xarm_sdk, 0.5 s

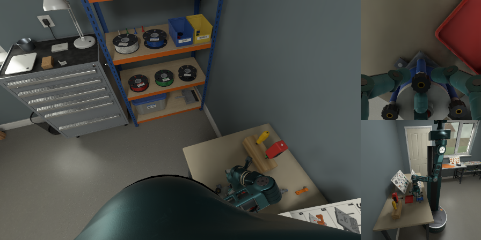R 207 -287 94, 0 0 -100, -97 -25 0, 31, tips 0 -24 152, 21 12 152, -20 12 152. Base. Camera 100 -17 861, 55 -13 -82, -23 -97 0
arm.set_servo_cartesian([207.3, -286.8, 93.9, -179.9, -0.1, -75.7])
arm.set_gripper_position(178)
arm.move_thumb(0.0, -23.8, 152.4)
arm.move_index(20.8, 12.0, 152.2)
arm.move_middle(-20.4, 11.8, 152.1)
base.move(0.0, 0.0, 0.0)

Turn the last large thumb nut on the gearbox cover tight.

arm.set_servo_cartesian([207.2, -286.6, 94.1, -179.9, -0.2, -75.7])
arm.set_gripper_position(46)
arm.move_thumb(0.0, -15.8, 150.3)
arm.move_index(11.2, 6.7, 149.9)
arm.move_middle(-13.7, 7.7, 150.0)
